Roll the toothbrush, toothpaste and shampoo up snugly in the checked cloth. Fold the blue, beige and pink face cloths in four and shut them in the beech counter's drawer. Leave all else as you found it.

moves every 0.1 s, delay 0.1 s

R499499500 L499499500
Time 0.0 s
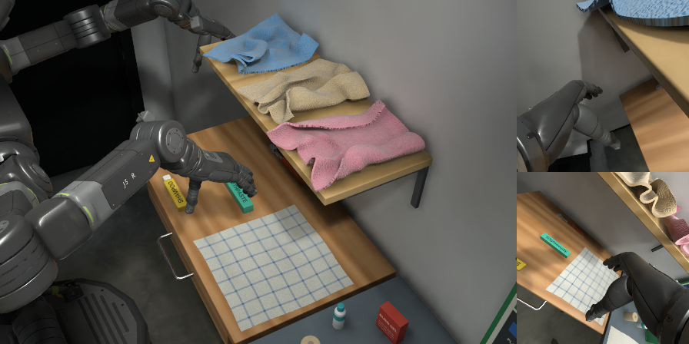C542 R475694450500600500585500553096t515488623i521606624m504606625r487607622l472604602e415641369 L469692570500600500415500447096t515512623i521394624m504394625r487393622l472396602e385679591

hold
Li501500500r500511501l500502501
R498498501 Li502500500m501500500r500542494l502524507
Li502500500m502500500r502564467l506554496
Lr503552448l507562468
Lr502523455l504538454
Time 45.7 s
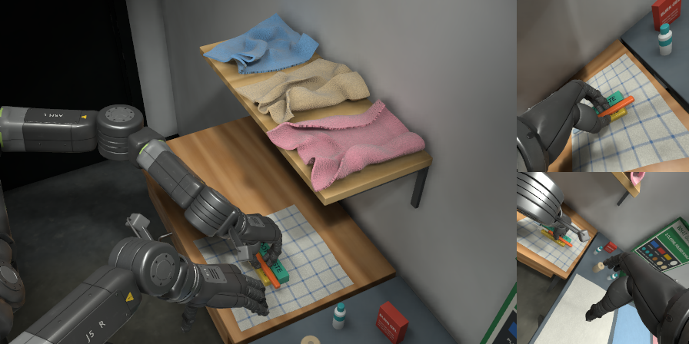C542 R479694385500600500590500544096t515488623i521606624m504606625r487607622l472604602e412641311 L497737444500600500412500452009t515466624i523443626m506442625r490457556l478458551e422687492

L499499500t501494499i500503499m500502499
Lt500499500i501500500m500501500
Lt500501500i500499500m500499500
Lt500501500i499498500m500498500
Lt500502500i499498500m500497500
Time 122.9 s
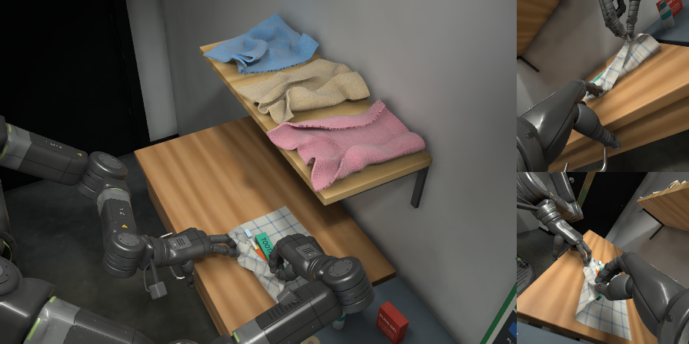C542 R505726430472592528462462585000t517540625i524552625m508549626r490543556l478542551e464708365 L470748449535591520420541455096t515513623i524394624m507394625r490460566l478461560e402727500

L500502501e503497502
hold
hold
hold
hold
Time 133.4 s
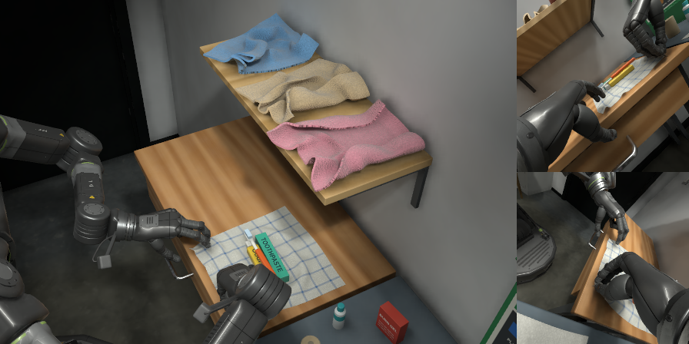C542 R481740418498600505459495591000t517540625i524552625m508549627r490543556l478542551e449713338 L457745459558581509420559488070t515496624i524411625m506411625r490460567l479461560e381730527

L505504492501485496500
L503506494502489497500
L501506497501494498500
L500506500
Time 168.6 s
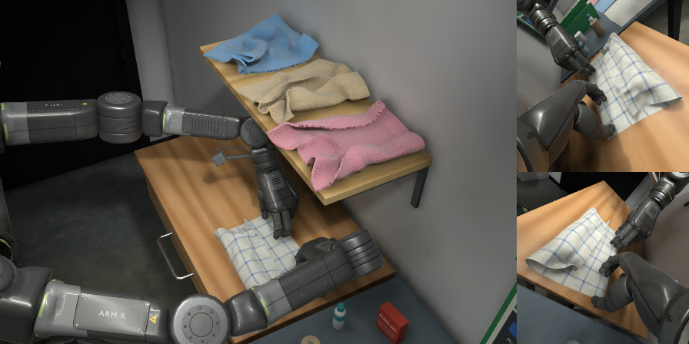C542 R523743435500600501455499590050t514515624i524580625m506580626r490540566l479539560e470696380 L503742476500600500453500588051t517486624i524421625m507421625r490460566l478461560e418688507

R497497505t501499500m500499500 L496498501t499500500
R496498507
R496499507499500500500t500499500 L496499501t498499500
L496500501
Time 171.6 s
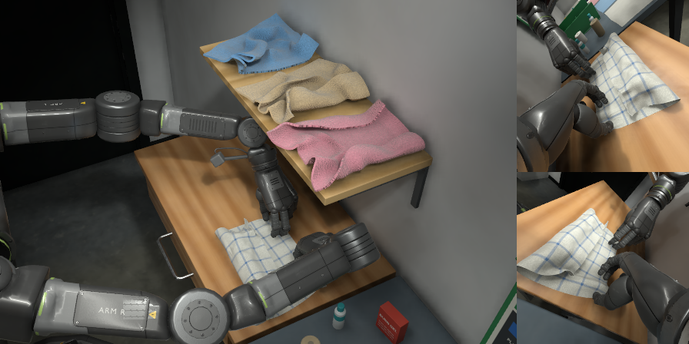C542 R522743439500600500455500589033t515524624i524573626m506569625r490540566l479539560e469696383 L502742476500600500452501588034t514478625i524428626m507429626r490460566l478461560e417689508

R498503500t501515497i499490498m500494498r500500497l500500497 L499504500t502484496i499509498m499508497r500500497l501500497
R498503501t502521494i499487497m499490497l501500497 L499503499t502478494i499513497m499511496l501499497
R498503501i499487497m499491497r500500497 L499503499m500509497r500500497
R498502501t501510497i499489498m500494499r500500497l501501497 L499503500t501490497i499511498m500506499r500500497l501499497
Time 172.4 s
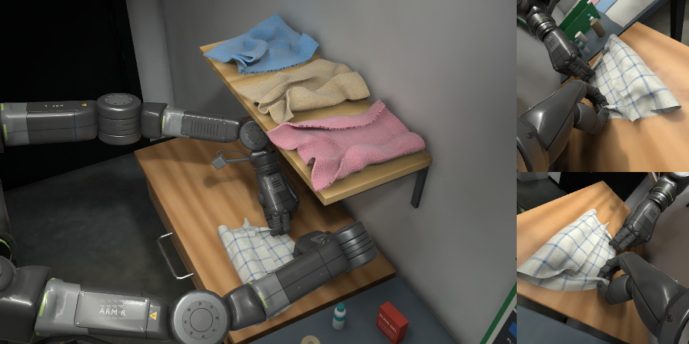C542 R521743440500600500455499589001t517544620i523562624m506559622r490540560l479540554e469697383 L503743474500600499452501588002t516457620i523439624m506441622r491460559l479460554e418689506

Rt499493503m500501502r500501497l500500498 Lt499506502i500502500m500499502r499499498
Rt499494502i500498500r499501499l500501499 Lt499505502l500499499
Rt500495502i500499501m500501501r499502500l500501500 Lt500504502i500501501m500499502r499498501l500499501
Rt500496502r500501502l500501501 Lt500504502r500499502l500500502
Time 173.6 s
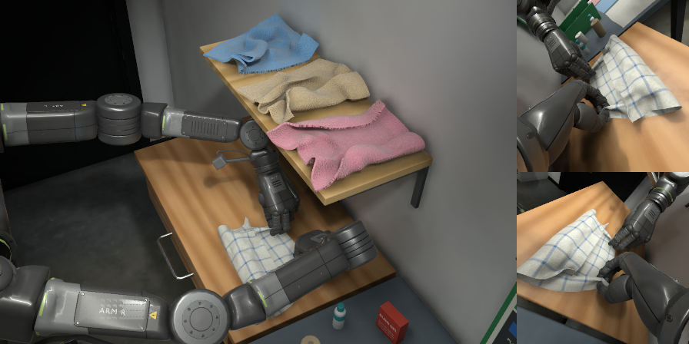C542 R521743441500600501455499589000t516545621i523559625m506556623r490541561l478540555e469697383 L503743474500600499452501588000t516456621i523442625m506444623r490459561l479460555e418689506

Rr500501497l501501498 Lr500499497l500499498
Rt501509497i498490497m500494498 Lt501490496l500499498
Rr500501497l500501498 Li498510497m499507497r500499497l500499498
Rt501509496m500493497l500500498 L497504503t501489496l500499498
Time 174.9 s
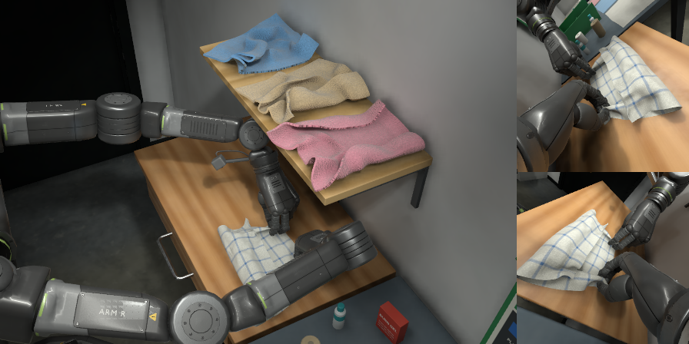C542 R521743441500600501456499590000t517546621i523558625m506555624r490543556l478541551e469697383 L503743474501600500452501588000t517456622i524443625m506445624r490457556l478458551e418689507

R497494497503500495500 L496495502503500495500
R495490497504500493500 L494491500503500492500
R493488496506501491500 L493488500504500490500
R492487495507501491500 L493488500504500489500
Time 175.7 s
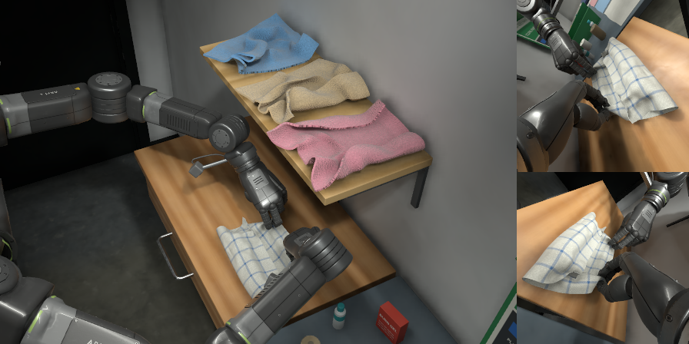C542 R518736439523596517456495590000t517546621i523557625m506555624r490543556l478541551e465704363 L501736473527596510453504588000t517456622i524444625m506445624r490457556l478458551e410688525

R490489495507501490500 L490489498504499489500e490490516
R489490494507501490500 L490490497503499489500e491492514
R489491494507501490500m499492496 L489491497503499489500
R489490494507501491500 L489491496504499490500
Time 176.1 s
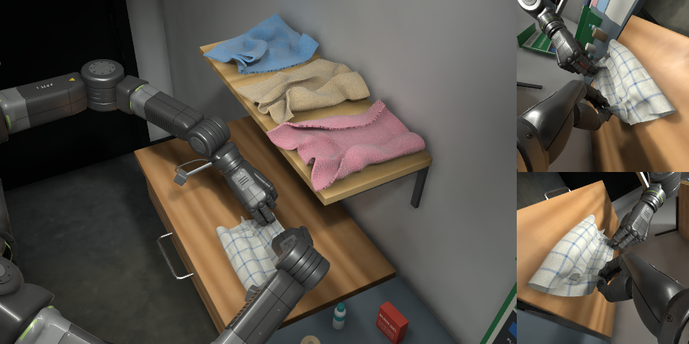C542 R515732437536590525456492590000t517546621i523557625m506555624r490543556l478541551e460707352 L498732472542590515453508588000t517456622i524444625m506445624r490457556l478458551e405684532

R488490494506501491500 L488490496504499490500
R487491493506501491500 L487491495503499490500
R486491493506501492500 L486493495503499491500
R486492493505501493500e486496477 L487494495503499492500t501487495
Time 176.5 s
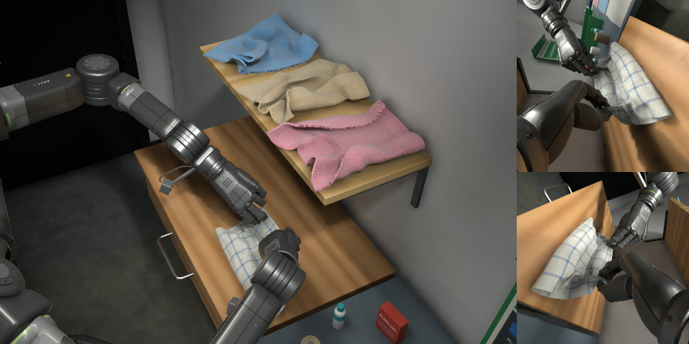C542 R510728435548582533456490589000t516546621i523557625m505555624r490543556l478541551e454708342 L493728470555581520453510588000t517456622i524444625m506445624r490457556l478458551e402683536

R486493493505501493500 L487494495503499492500
R486495493505501493500 L487495495503499492500
R486496493504501494500 L487496495503499493500i498511496
R486496493504501494500 L487496495503499494500m499509496
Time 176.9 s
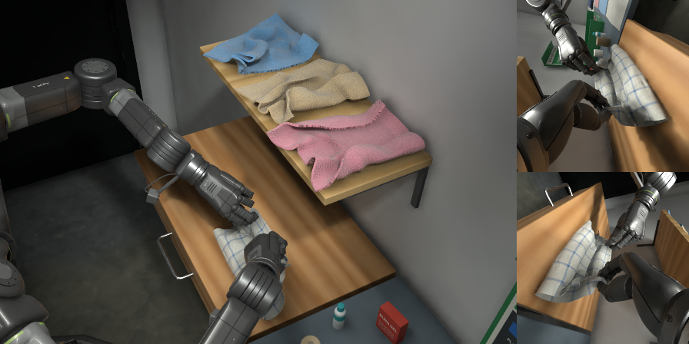C542 R505725432556574538456488589000t516546621i523557625m505555624r490543556l478541551e448706333 L489725467563574524453512587000t517456622i524444625m506445625r490457556l478458551e399687538

R486496493503501494500 L487496495502499494500
R487497494502501495500 L488498495502499495500
R490498495502500497500 L489499496501500497500t501486494m500510495
R493498496502500498500 L492499497501500498500
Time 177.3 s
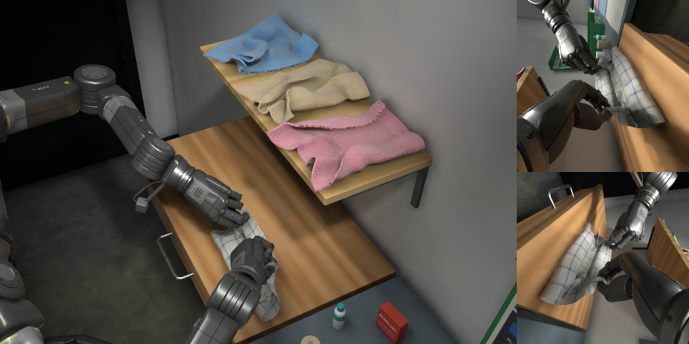C542 R500724430562568540456487589000t516546621i523557625m505555624r490543556l478541551e443704326 L484724465568568527453513587000t517456622i524444625m505445625r490457556l478458551e397692539

R495498498 L495499499
L497499500i497511496
hold
hold
R497499499500500499500 L497499500500500499500
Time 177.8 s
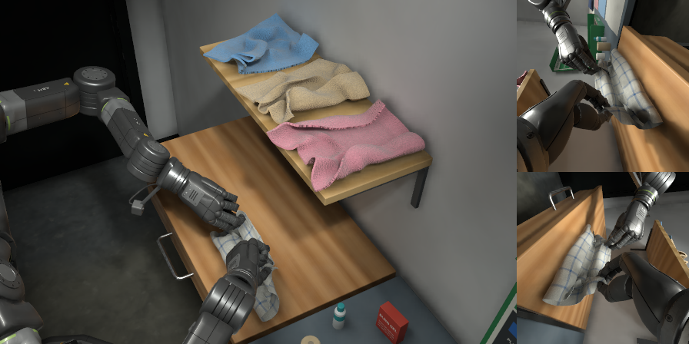C542 R498724429562567541456486589000t516546621i523557625m505555624r490543556l478541551e441703323 L482724464569567528453513587000t517456622i524444625m506445625r490457556l478458551e397693539

R495499498500501498500 L496499499
R493499498500501498500 L494499498501499498500e501500499
R491501497500500497500 L492500496502499498500
R489502496500500496500 L490502495503499498500
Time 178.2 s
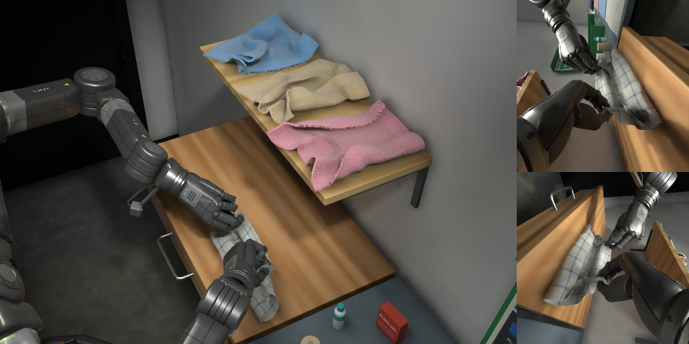C542 R497724428564566540457487589000t516546621i523557625m505555624r490543556l478541551e440701322 L481724464570565528453513587000t517456622i524444626m506445625r490457556l478458551e397693539

R487503495500501496500 L488504494503500497500
R487504496501501496500 L488504494503500497500
R488505496500500496500 L489505494502499498500
R489506496500500497500t501511495 L490506495502499498500
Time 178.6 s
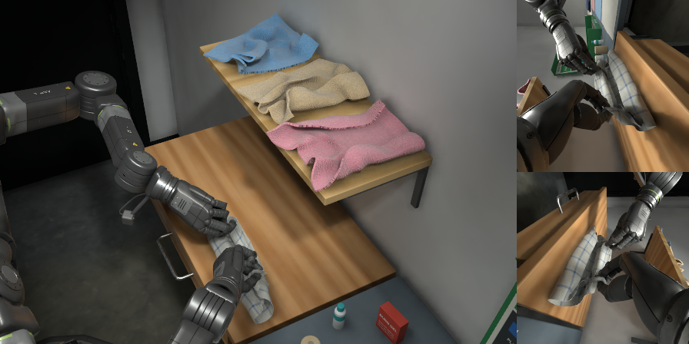C542 R493726426568561540456489589000t516546621i523557625m505555624r490543556l478541551e437698318 L477726461572561531453511588000t517456622i524444626m506445625r490457556l478458551e397696538

R490508496500500497500 L490508496503500498500
R490509496499500497500 L491509496503500498500
R490509497499500496500 L491510496503500499500
R491510497 L491510497503500499500
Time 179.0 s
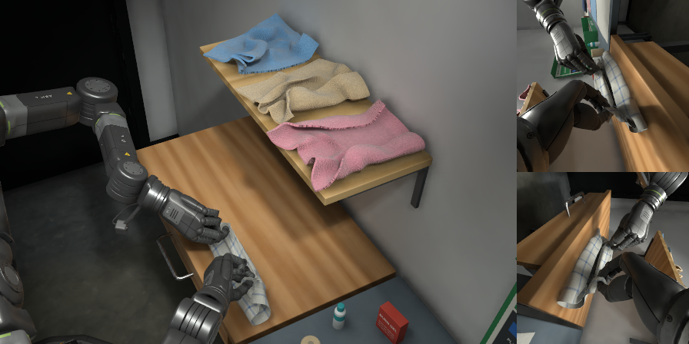C542 R489729424571558540456492589000t516546621i523557625m505555624r490543556l478541551e434694315 L474729459574558534453509588000t517456622i524444626m506445625r490457556l478458551e397700536

R492510497500500498500 L492510498
R493509498499500498500 L494509498502500499500
R494508498 L496507499
R496505499 L496507499
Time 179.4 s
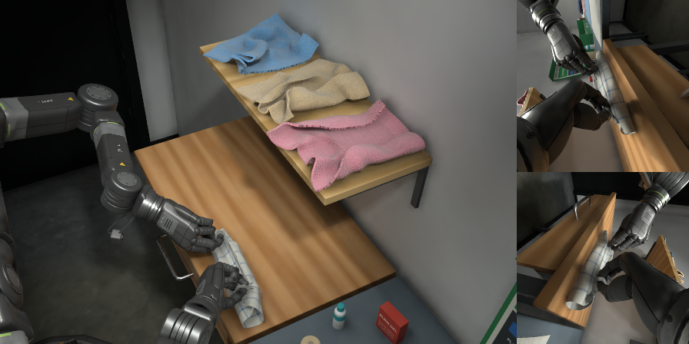C542 R486734423573556540456494589000t516546621i523557625m505555624r490543556l478541551e432693314 L471733458575556536453506588000t516456622i524444625m506445625r490457556l478458551e396703535

R497505499499501500500i499490496 L497508500i498511496
L498507500
hold
hold
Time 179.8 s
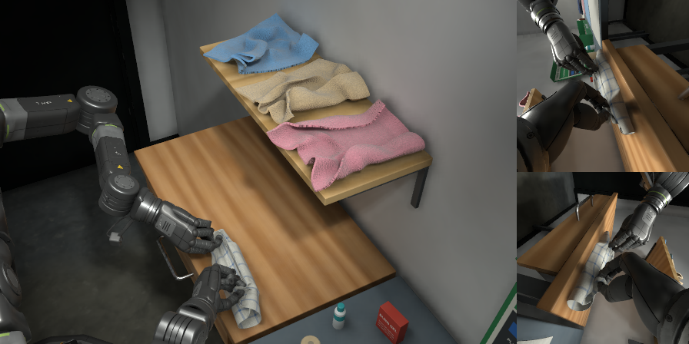C542 R485734423574554540456494590000t516546621i523556625m505555624r490543556l478541551e432693313 L470734457576554536453507588000t516457622i523444625m506446625r490457556l478458551e396705535

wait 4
R500504500t501509496i499492497m500494497r500500501l500500501 L499505501t501488495i499509496m500507496r500500501l501501501
R500503500t500499500i500498499m501500499r500498503 L499503501t500498498i500502498m500500498r500502503l500500502
R500501500t499488503i500505501m501507501r500499505l501498505 L499501502t499510501i501494499m500493500r500501505l501503505
R500500500t499484503i501508500m501510501r500499505l501498507 L499499502t499514502i501491500m500490501r500502505l500502504
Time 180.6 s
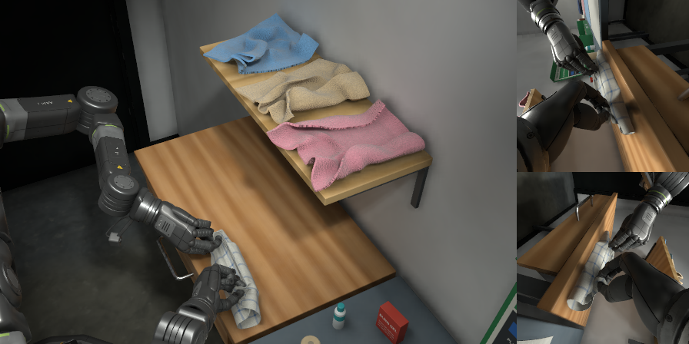C542 R485734423574555539456494590000t516545621i523556625m505555624r490542557l478541551e432693313 L470734457575555536453507588000t516457622i523444625m506446624r490458557l478458552e396705535

Rt499485503i501509501r500499504 Lt499515503i501490501m500491502r500501504l500501503
Rt500492501i501509501r500500502 L499499500t500508502i501491502l500500502
Rt500498500i501507501r500500502l500500502 Lt500502500m500499500r500500502
Ri501506501r500500502 Li501495501r500500502l500500502
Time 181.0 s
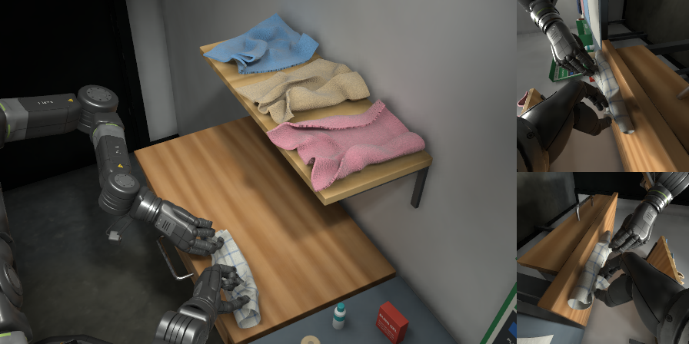C542 R485734423574555539456495590019t515529625i523562625m506564625r490541563l479539558e432693313 L470734458575556536453506588020t515471624i523437625m506436625r490460562l478460556e396704535

Rr500500502 Lt500499500r500500502
Rr500500502 Lr500500502l500500502
R499500501t500501500r500499502 Li501497501r500500502l501500501
Rt500505499i500499500m500498499r500499500l501500499 Ll501501501
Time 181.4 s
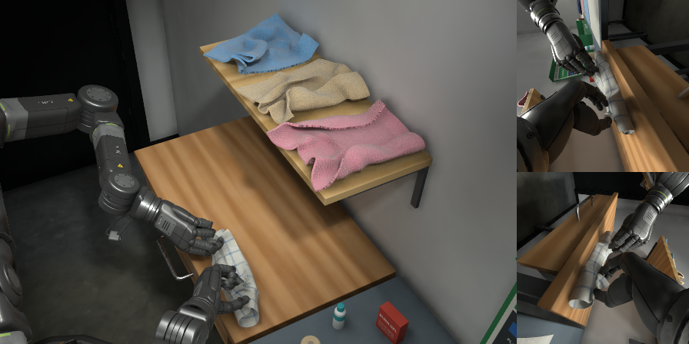C542 R485734423574555539456495590021t515529624i523566625m506565625r490541565l478539559e432693313 L470734458575556536453506588021t515471624i523435625m506436625r490460565l478460558e396704535

Rt501510498i500497500m500496499r500500497l501500497
Rt501510497i500496499 Li501498501
Rt500506498m500497499r500500497
Rt499500500i500499500m500499500r500500497l501500498
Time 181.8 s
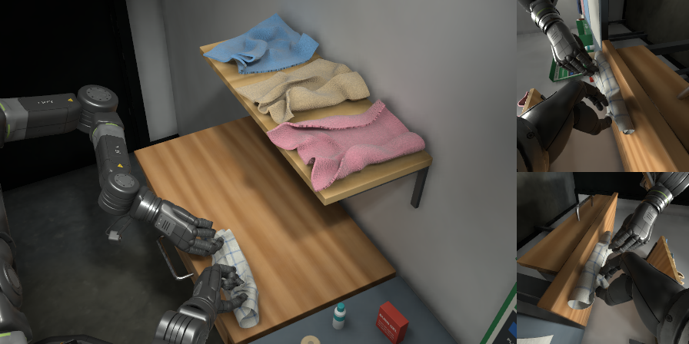C542 R485734423574555539456495590010t516538622i523563625m506562624r490540563l479539557e432693313 L470733458575556536453506588021t515471624i524434626m506436625r490460566l479461559e396704535

R497499499t499496502i500501501m500501501l500500498 L498500499i501499500
R494498498t500495502r500501498 L495499498i501500500
R490497496l500501499 L490498495
R487496494r500501500l500501500 L486496494e503499497
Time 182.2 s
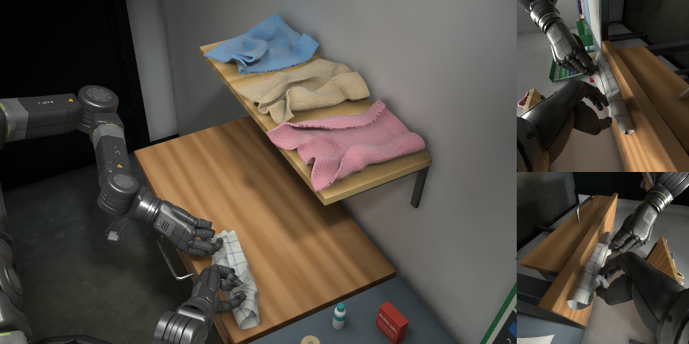C542 R484734422573556539456495590011t515536623i523563625m506561625r490540561l479539555e431691313 L469733457575556536453506588021t515471624i524434626m506436625r490460566l479461559e396704535

R486494493t500495501i501500500m500502500r500498504l501498503 L485494494
R487492493t500494501i501501500m500503500 L485493496500499500500i500501500
R490491495500501501500 L488494498499498501500
Rr500500502l500500501 L493496499i499501499
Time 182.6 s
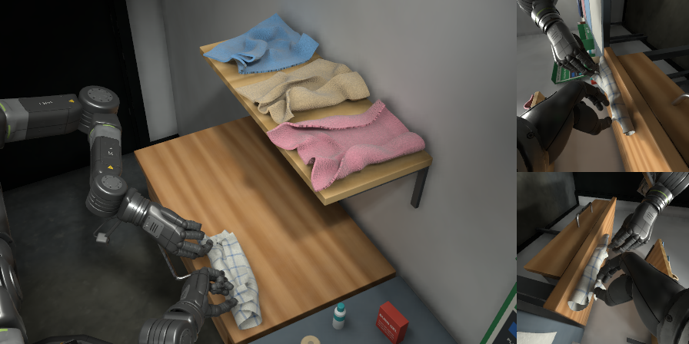C542 R479732419573556539456495590017t515532624i524563625m506563625r490539563l479538557e430682310 L464732454575556537452506588021t515471624i525434626m506436625r490460566l479461559e397704534

Rl500501501 L498498500
Rr500501501
Rr500501501l500501501 L499499500t500503500i500497500m500497500
R499497500500501501500 L498498500499499501500t500509500i500492500m500491500
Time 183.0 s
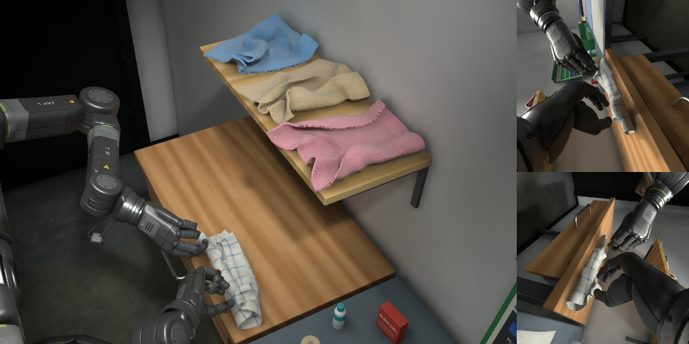C542 R478731419573556538457494590020t515529624i524564625m506565625r490539565l479538558e430678310 L462731454574557537451506587020t515471624i524436625m506436625r490460566l479461559e397704534

R499496498500502503500 L498496500498498502500t500514500i500487500m500486500
R499493496500503505500l500500501 L498494500496496503500t500517500i500484500m500483500
R499491495500504507500 L498493499495495504500t500518500i500482500m500483500
R499488493500506509500 L499491499494493505500t500518500i500482500m500483500
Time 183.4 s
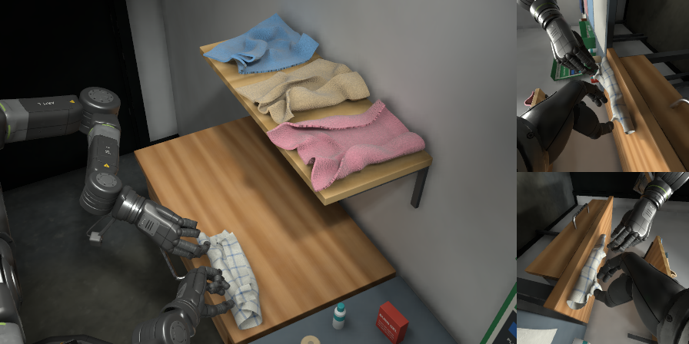C542 R478730418572559536460492591020t515529624i524564625m506565625r490540566l479539559e430674310 L462730454571560538448507585046t515483625i524423625m506422625r490460566l479461559e398704533

R499487491500508511500 L499488499492491507500t500518500i500482500m500482500
R499486490500508511500 L499488499491490507500t500515499i500486500m500485500
R500486490500508511500 L499489499492490507500
R500486490501509510500 L500490499492490506500
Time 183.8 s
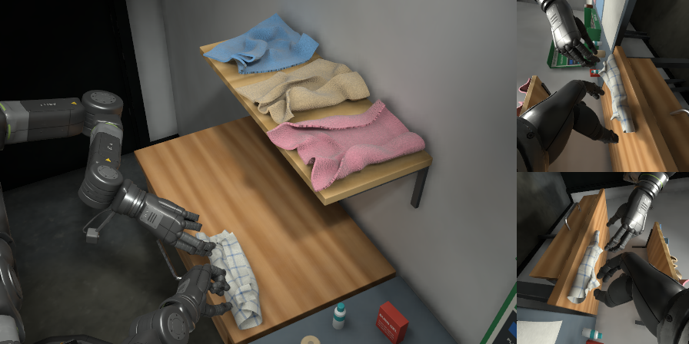C542 R478725413565570529471487595020t515529624i524564625m506565625r490540566l479539560e429662311 L461726453560570538438511577091t515506625i524399625m506400625r490460566l479461559e401704530

R501487490501509510500 L500491499492490506500
R501488490500509510500 L500493499492490506500
R501487490500510510500 L501493500492490505500
R501487490500510509500 L501495500492490505500
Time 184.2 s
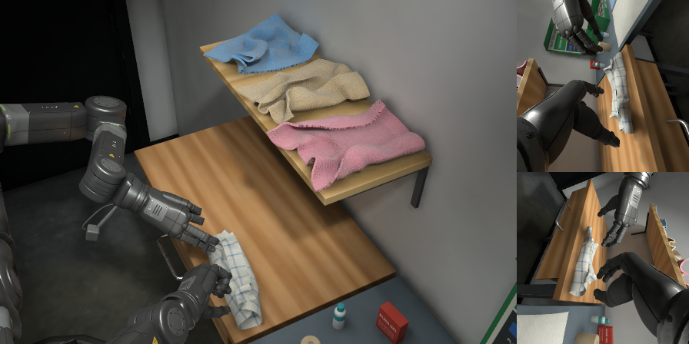C542 R478720408557579522486483598020t515529624i524564625m506565625r490540566l479539560e426648313 L461723453547580537426513566096t515509624i524397625m506397625r490460566l479461559e404705526

R502487489499510509500 L501496500493490505500e506500491
R502488489499510509500 L502497499493490504500e506500490
R502488489499511509500 L503497499493489504500
R503488488499511509500 L504499498493489504500
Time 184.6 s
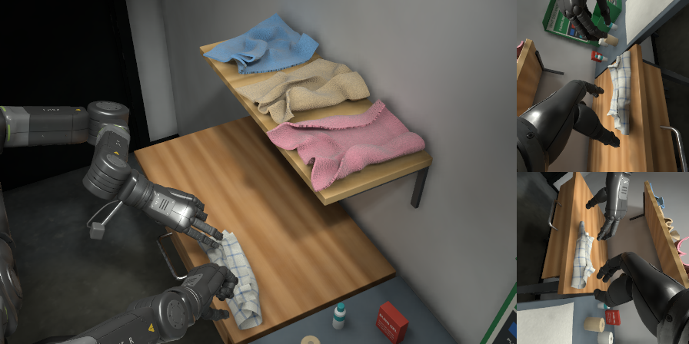C542 R479716403548587514503483598020t515529624i524564625m506565625r490540566l479539560e422633319 L462722452536587534416514552096t515509624i524397625m506397625r490460566l479461559e406705522

R503488488499511508500e490459534 L505499498493488503500
R503488489499511508500e490466532 L506499498493488503500
R503489489499512508500e491470532 L508498497493488503500
R503489488499512508500e491474531 L509498496494488503500
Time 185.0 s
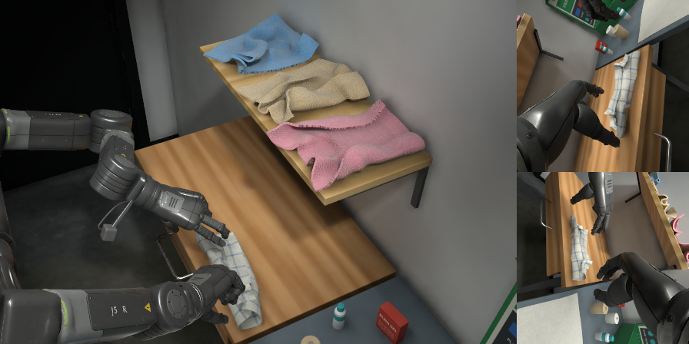C542 R480711398538592505522486597020t515529624i524564625m506565625r490540566l479539560e418616333 L464722451525592530407514535096t515509624i524397625m506397625r490460566l479461559e408707517

R502490488500511508500e490485517 L509499496494488503500
R502490488500511507500e489495503 L510498496493488502500
R502490489501512507500e490499496 L510498496493487502500e507494488
R502490489501513507500e491500495 L510498495494487502500e509487491
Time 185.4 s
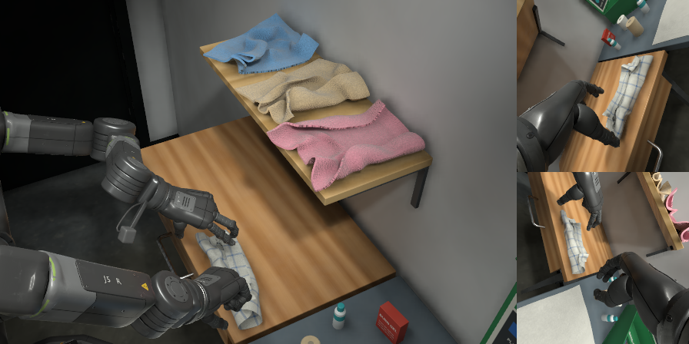C542 R481708393528596499539490592020t515529624i524564625m506565625r490540566l479539560e414609341 L468722449516596524402512516096t515509624i524397625m506397625r490460566l479461559e411708510

R502490489501512507500e492500495 L511498496494488502500e509484492
R502491490502512507500e493501496 L511499496494488502500e509485493
R501492490502513507500e493501496 L511499496493488502500e508484492
R501492489501513507500e493501496 L510499496493487502500e508485492
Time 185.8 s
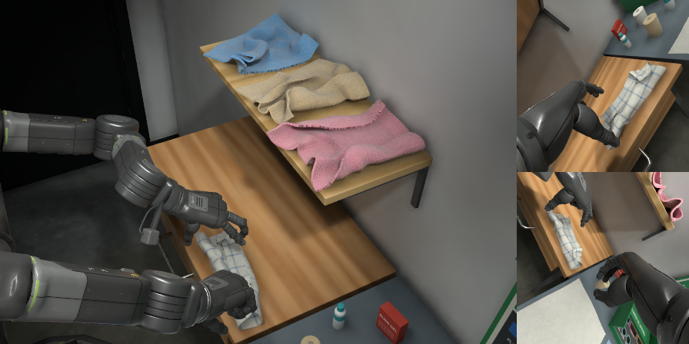C542 R482704388517598497555493583020t515529624i524564625m506565625r490540566l479539560e410608339 L473722447508598517400509497096t515509624i524397625m506397625r490460566l479461559e414702507

R501492489502513506500e494500496 L510499496493487502500e507486492
R501493490502513506500e494500497 L510505496493488502500e506489492
R500493491502512506500e495501497 L510511495493489501500e504492493
R500494492502511505500e495501497 L508515496494490501500e503494494
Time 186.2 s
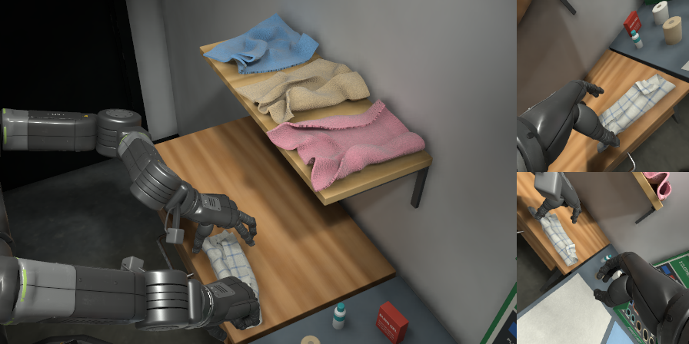C542 R483701383507600498571497571020t515529624i524564625m506565625r490540566l479539560e407609337 L477723444502600508403504478096t515509624i524397625m506397625r490460566l479461559e417696504

R500494493502509504500e496501498 L506515497495491501500e503495495
R500496495501507503500e498501498 L505512498497494500500e502496496
R499497498501504502500 L503507499498497500500e501496498
L501502500499498500500e501497499
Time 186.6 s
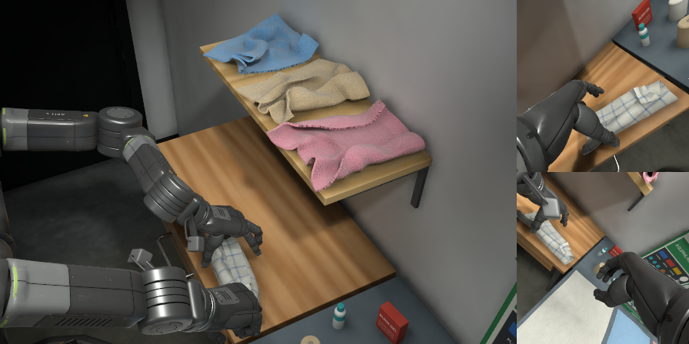C542 R483700379501600500580500561020t515529624i524564625m506565625r490540566l479539560e405609337 L481730442500600501406501465096t515509624i524397625m506397625r490460566l479461559e418694502

hold
hold
hold
hold
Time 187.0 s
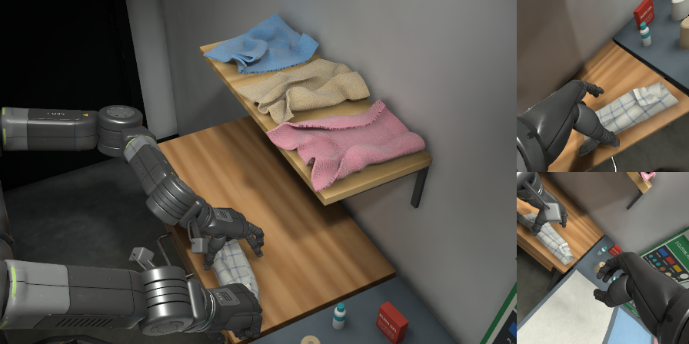C542 R483699379500600500580500560020t515529624i524564625m506565625r490540566l479539560e405609336 L481731442500600500407500463096t515509624i524397625m506397625r490460566l479461559e419694502

hold
hold
L500499500
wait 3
L499501501
L498503501e500496501
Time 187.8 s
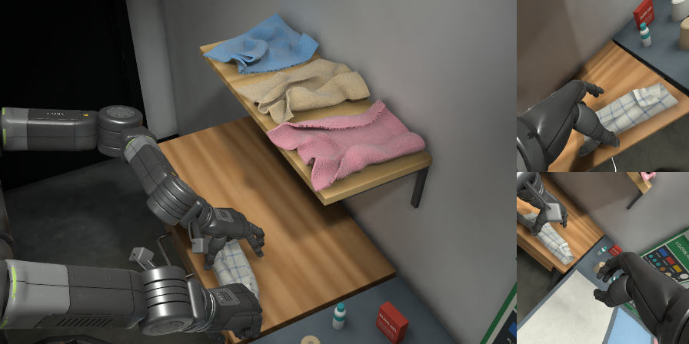C542 R483699379500600500580500560020t515529624i524564625m506565625r490540566l479539560e405609336 L482731442500600500407500463096t515509624i524397625m506397625r490460566l479461559e419694501

L498507501e500494502
L498509501e500495502
L498514500e501496502
L498516500499500500500e501496502
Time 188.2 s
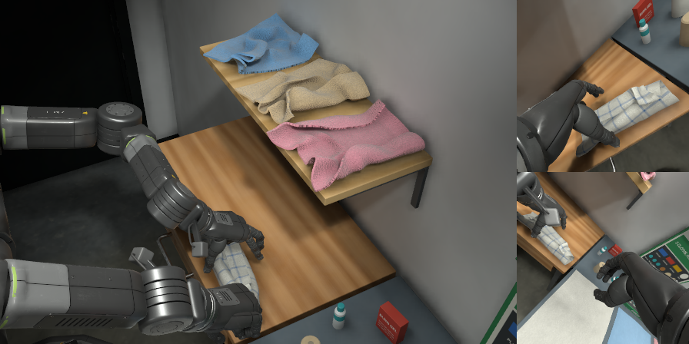C542 R483699379500600500580500560020t515529624i524564625m506565625r490540566l479539560e405609336 L481734442500600500407500464096t515509624i524397625m506397625r490460566l479461559e418692502

R499498500 L499514501e500499501
L498511501
L498508500
L498505500
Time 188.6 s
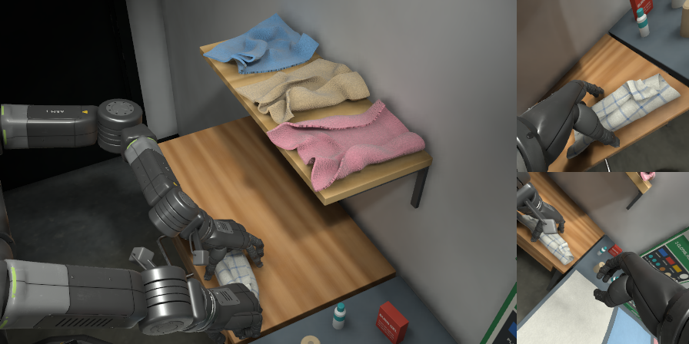C542 R483699379500600500580500560020t515529624i524564625m506565625r490540566l479539560e405609336 L481740442500600500407500463096t515509624i524397625m506397625r490460566l479461559e418692503

hold
hold
hold
Lt500494501i500504500m500505500
hold
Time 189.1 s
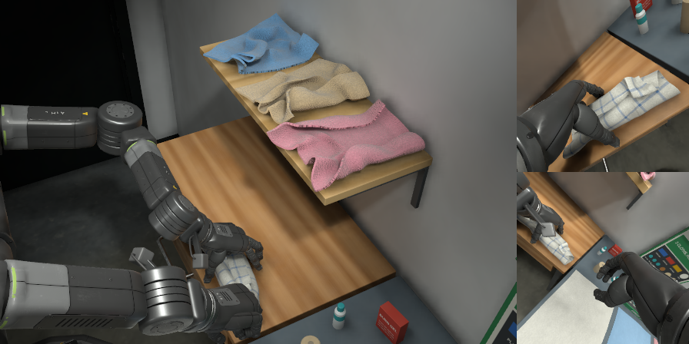C542 R483699379500600500580500560020t515529624i524564625m506565625r490540566l479539560e405609336 L481742442500600500407500464096t515509624i524397625m506397625r490460566l479461559e418693503

Lt500494500i500504500m500505500
Lt500496500i500504500m500505500
Lt500497500i500505500m500505500
L499499500t500496500m500505500
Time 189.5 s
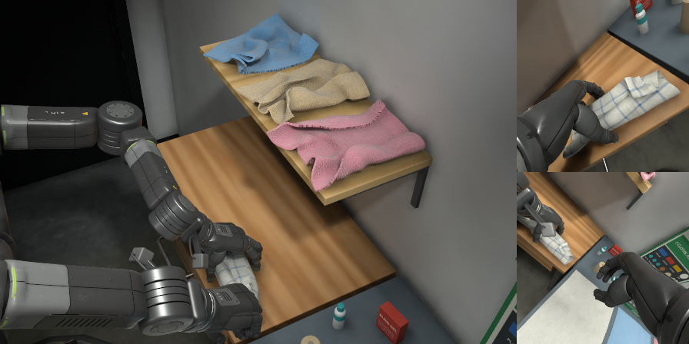C542 R483699379500600500580500560020t515529624i524564625m506565625r490540566l479539560e405609336 L481742442500600500407500464085t515502625i524403626m506403625r490460566l479461559e418693503

Lt500496500i500504500m500505500
Li500504500m500505500
Lt500496500i500504500m500505500
Li500504500m500505500
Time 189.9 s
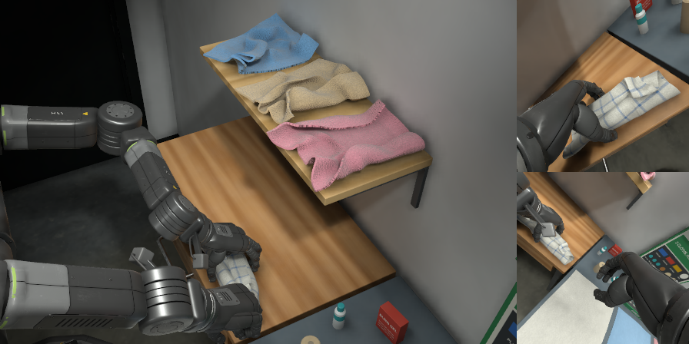C542 R483699379500600500580500560020t515529624i524564625m506565625r490540566l479539560e405609336 L481742442500600500407500464074t515498625i524408626m506409625r490460566l479461559e418693503

Lt500496500i500504500m500505500
Lt500497500i500504500m500505500
Lt500496500i500504500m500505500
Li500504500m500505500
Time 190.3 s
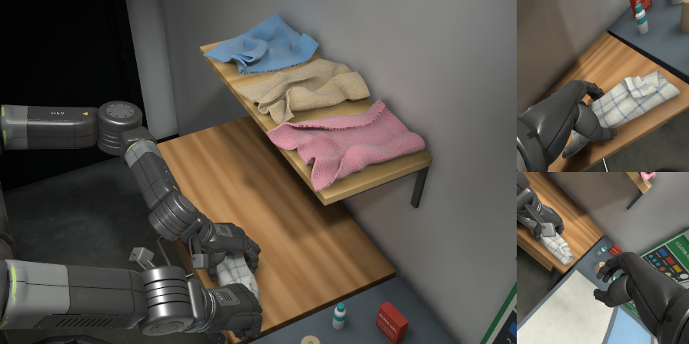C542 R483699379500600500580500560020t515529624i524564625m506565625r490540566l479539560e405609336 L481742442500600500407500464065t515494625i524413626m506415625r490460566l479461559e418693503

Lt500496500i500505500m500505500
Lt500496500i500505500m500505500
Lt500496500i500505500m500505500
Lt500496500i500505500m500505500
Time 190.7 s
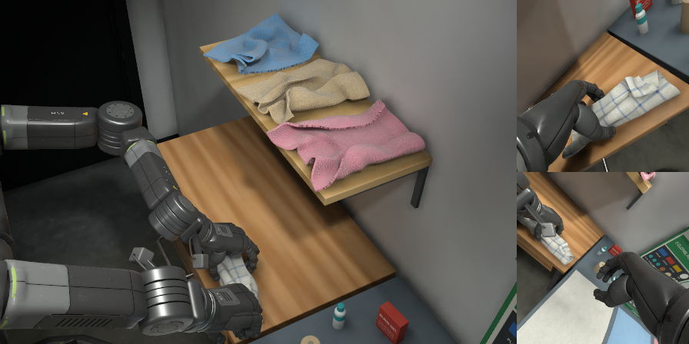C542 R483699379500600500580500560020t515529624i524564625m506565625r490540566l479539560e405609336 L481742442500600500407500464055t515490625i524419626m506420625r490460566l479461559e418693503

Li500505500m500506500
Li500505500
Lt500501500i500506500m500506500
Lm500501499
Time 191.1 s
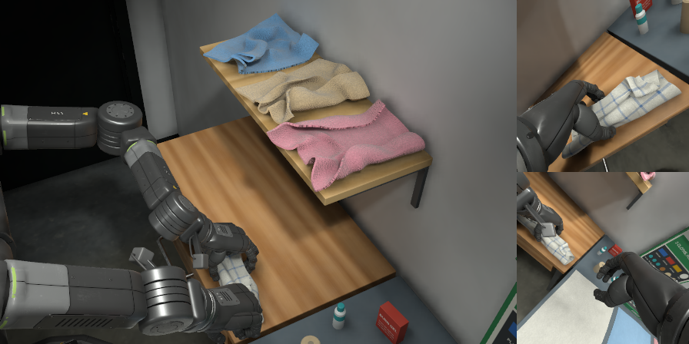C542 R483699379500600500580500560020t515529624i524564625m506565625r490540566l479539560e405609336 L481742442500600500407500464054t515491625i524423626m506422626r490460566l479461559e418693503

Li500506500
Lt500500499i500507499
hold
Lt500499500i499508499
